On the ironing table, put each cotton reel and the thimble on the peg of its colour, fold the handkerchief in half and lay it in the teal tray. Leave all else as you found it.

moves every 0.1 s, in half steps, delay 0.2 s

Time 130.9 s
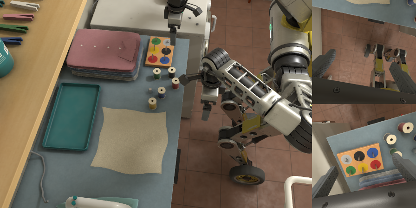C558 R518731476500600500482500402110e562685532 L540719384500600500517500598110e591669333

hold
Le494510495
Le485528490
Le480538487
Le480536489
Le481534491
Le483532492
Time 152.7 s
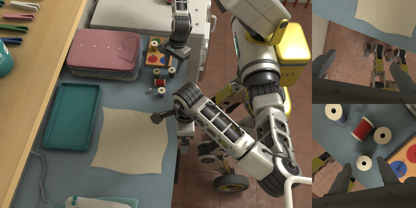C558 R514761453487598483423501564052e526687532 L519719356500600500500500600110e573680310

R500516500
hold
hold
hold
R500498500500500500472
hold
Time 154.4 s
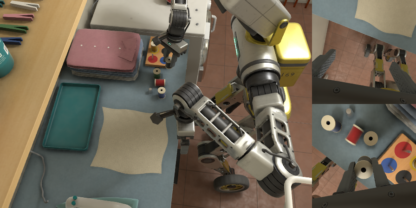C558 R510751456484598485433501574030e529683534 L519719356500600500500500600110e572680310

R495476585500532500500e562502557
R507480581502530499500
R519486572502524499500
R522492554502518499500
R519496536500510500500
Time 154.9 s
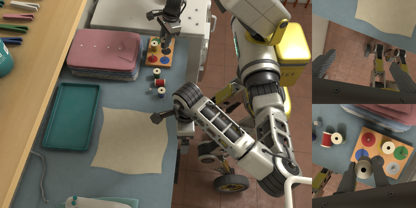C558 R506743476481598490457501590030e544683549 L519719356500600500500500600110e573680310

R512498521500506500500
hold
hold
hold
R496516499
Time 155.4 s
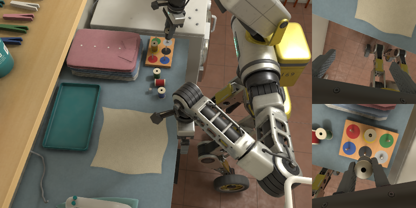C558 R511742485480598492466501594030e553687555 L519719356500600500500500600110e573680310

R491532496
R489542497
R491546496
R495544497
R498538499e493506498
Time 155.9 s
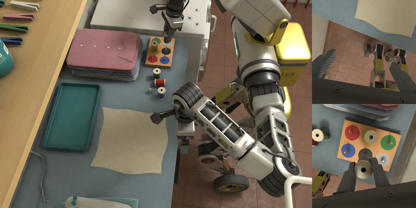C558 R509747485480598492466501594030e550688554 L519719356500600500500500600110e573680310

R500536500
R502536499
R502534499
R500528500
R500516500
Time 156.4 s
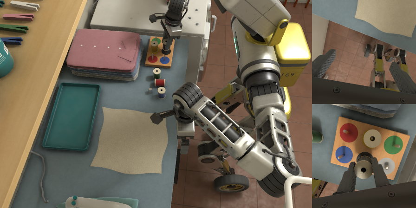C558 R508758485480598492466501594030e548691554 L519719356500600500500500600110e573680310

hold
hold
hold
R500500500500500500511
hold
hold
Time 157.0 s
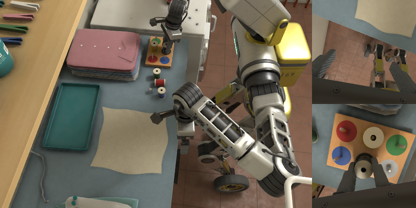C558 R508762485480598492466501594030e547693554 L519719356500600500500500600110e573680310

hold
R500490500
R500472500
R498454501500496500500
R498442499500488500500
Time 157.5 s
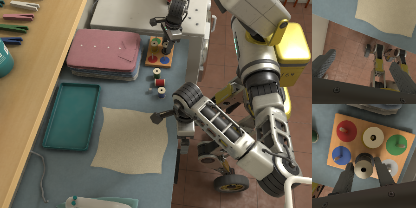C558 R508762485480598492466501594041e547693554 L519719356500600500500500600110e573680310

R494444495501482502500
R490456488499480502500e500480494
R485470484498480501500
R482480480500480500500
R478488475499476502500
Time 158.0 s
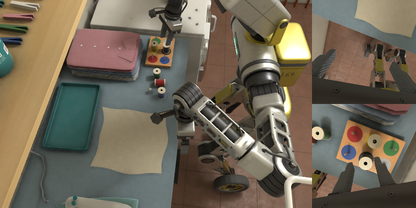C558 R507748483480597490455500590041e549688554 L519719356500600500500500600110e573680310

R476496469499472502500
R477502463499468502500
R478502459499466502500
R484502459497466503500
R490502457496464501500
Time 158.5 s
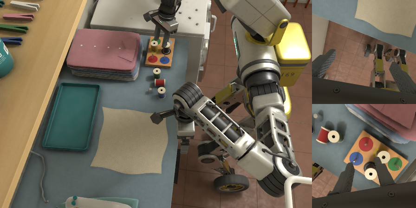C558 R501745476482597484435500576041e543686549 L519719356500600500500500600110e573680310

R493502456496464501500
R497502455499464502500e474492474
R500502456497464503500
R502500458496464501500
R502500458496464501500
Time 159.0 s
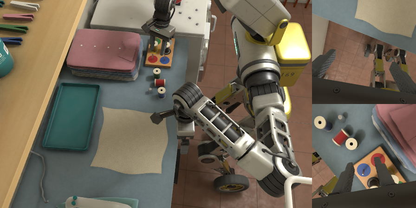C558 R499746464487596477414501550041e535686542 L519719356500600500500500600110e573680310

R504500455498464501500
R506500455498466501500
R506500455496466501500
R506500455496464501500
R507502452496464499500
